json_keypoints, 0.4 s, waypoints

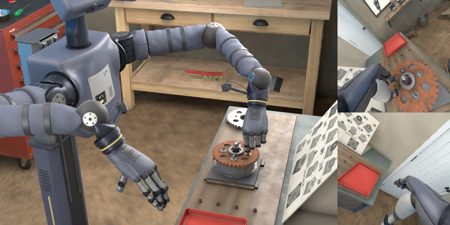R 468 -396 1105, 0 0 -100, 100 0 0, 96, tips 15 -12 123, 21 106 124, 4 106 125, -13 107 122, -28 104 102. L 587 86 969, 0 2 -100, -18 98 2, 1, tips 15 -35 124, 16 -58 126, 7 -44 70, -10 -40 63, -21 -40 56. Base. Camera 939 -1207 1826, -38 79 -48, 91 42 -4
{"right": {"points": [468.3, -396.7, 1224.7, 410.1, -396.5, 1104.8, 526.1, -396.4, 1104.6], "thumb": [14.9, -12.0, 123.1], "index": [21.1, 105.6, 124.2], "middle": [3.9, 106.3, 125.3], "ring": [-12.6, 106.7, 121.6], "little": [-28.2, 104.4, 102.2]}, "left": {"points": [587.0, 82.9, 1088.6, 585.5, 95.8, 968.8, 589.2, 75.3, 968.4], "thumb": [15.0, -35.0, 123.9], "index": [16.1, -57.9, 126.0], "middle": [6.7, -43.7, 70.0], "ring": [-9.9, -40.2, 62.6], "little": [-21.3, -39.6, 56.2]}, "base": [0.0, 0.0, 0.000]}

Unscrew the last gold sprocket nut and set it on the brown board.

{"right": {"points": [468.6, -395.8, 1225.3, 410.4, -395.7, 1105.4, 526.4, -395.7, 1105.2]}, "left": {"points": [586.5, 86.3, 1089.6, 580.4, 94.6, 969.6, 593.8, 79.7, 969.6], "thumb": [16.3, -47.5, 120.0], "index": [18.7, -41.2, 119.7], "middle": [6.7, -43.8, 65.6], "ring": [-9.9, -40.7, 58.4], "little": [-20.2, -40.8, 53.9]}, "base": [0.0, -0.1, 0.001]}
